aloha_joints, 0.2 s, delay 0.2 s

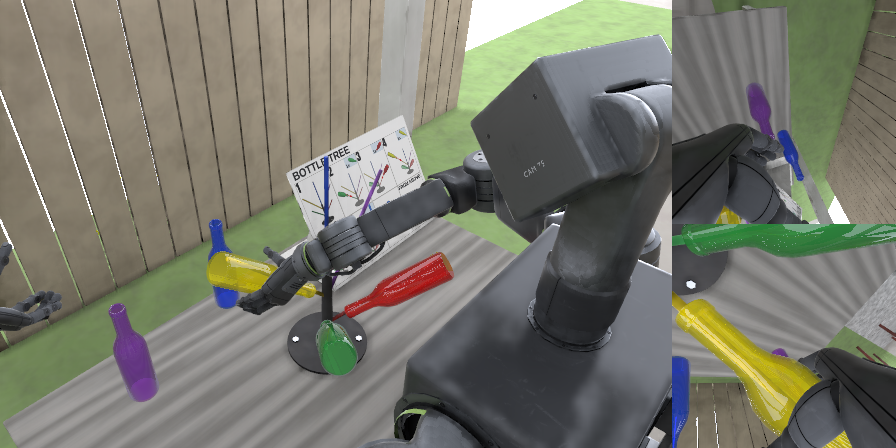R joints 76 39 -92 115 -147 51 118, 560 -36 237, 96 5 -27, -23 68 -70, 81, tips 13 -11 103, 18 89 104, 3 90 105, -10 90 102, -24 88 86. L joints 86 51 -84 58 141 -61 118, 683 274 369, 55 -83 12, 4 17 98, 81, tips 13 10 103, 18 -89 104, 3 -90 105, -11 -90 102, -24 -88 86. Torso joints 698. Base. Camera -21 377 876, 55 -58 -60, -72 -69 1
[1.494, 0.899, -1.462, 1.014, 2.461, -1.057, 2.060, 1.00, 0.013, 0.010, 0.103, 0.018, -0.089, 0.104, 0.003, -0.090, 0.105, -0.011, -0.090, 0.102, -0.024, -0.088, 0.086, 1.324, 0.676, -1.604, 2.009, -2.558, 0.885, 2.061, 1.00, 0.013, -0.011, 0.103, 0.018, 0.089, 0.104, 0.003, 0.090, 0.105, -0.010, 0.090, 0.102, -0.024, 0.088, 0.086, 0.698, 0.000, 0.000, 0.000]

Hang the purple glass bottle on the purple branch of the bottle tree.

[1.502, 0.911, -1.481, 1.060, 2.412, -1.014, 2.059, 1.00, 0.013, 0.010, 0.103, 0.018, -0.089, 0.104, 0.003, -0.090, 0.105, -0.011, -0.090, 0.102, -0.024, -0.088, 0.086, 1.316, 0.689, -1.597, 2.065, -2.578, 0.923, 2.086, 1.00, 0.013, -0.011, 0.103, 0.017, 0.089, 0.104, 0.003, 0.090, 0.105, -0.010, 0.090, 0.102, -0.024, 0.088, 0.086, 0.698, 0.000, 0.000, 0.000]
